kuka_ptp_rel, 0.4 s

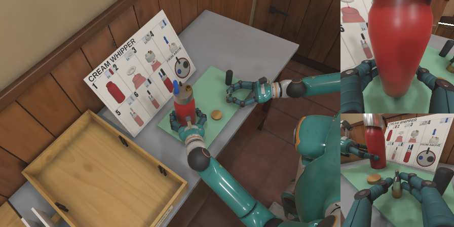R joints 9 44 -31 113 -33 -5 153, 465 -141 50, 81 58 -14, 59 -80 9, 14, tips 0 -18 146, 12 12 147, -12 15 146. L joints 21 -3 -1 103 -141 52 -132, 551 38 66, 72 -61 -33, -65 -76 0, 69, tips 0 43 145, 12 -43 146, -12 -44 146. Torso joints 466. Base. Camera 187 417 892, 42 -35 -84, -77 -63 -12

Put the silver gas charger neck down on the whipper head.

R: PTP_REL {A1 0.60, A2 1.37, A3 -0.52, A4 1.46, A5 0.98, A6 -1.44, A7 0.25}
R: GRIP(0.0)
R: SET_thumb({thumb_x 0.0, thumb_y 10.0, thumb_z -3.5})
R: SET_index({index_x 0.0, index_y -2.1, index_z -2.5})
R: SET_middle({middle_x 0.0, middle_y -6.8, middle_z -1.5})
L: GRIP(54.0)
